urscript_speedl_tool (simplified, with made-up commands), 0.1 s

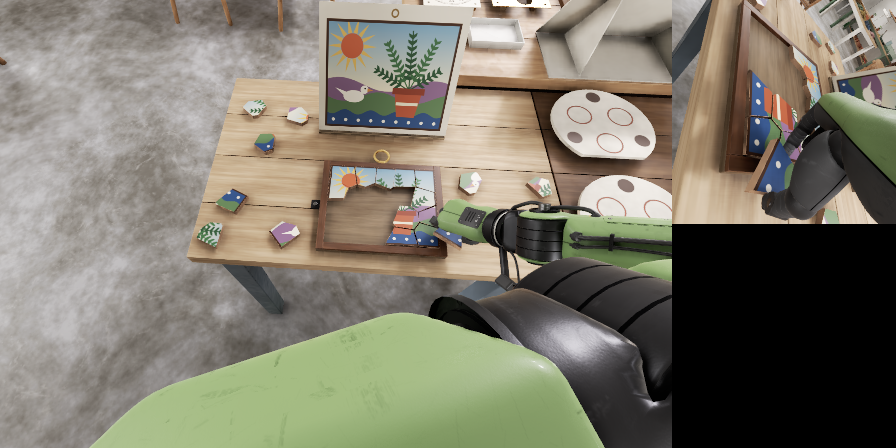R 241 628 286, 19 95 25, -83 2 55, 29, tips 15 16 124, 15 75 125, 7 45 63, -10 43 56. Base. Head -17 64. Camera 680, 0 90 44, 100 0 0

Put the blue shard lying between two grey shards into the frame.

speedl(in_tool([0.000, 0.000, -0.008, 0.00, 0.00, 0.00]), a=5)
rq_move(219)
set_thumb([0.000, 0.000, 0.000])
set_index([0.000, 0.000, 0.000])
set_middle([0.000, 0.000, 0.000])
set_ring([0.000, 0.000, 0.000])
set_base([-0.039, -0.001, 0.32])
set_head([0.00, 0.00])
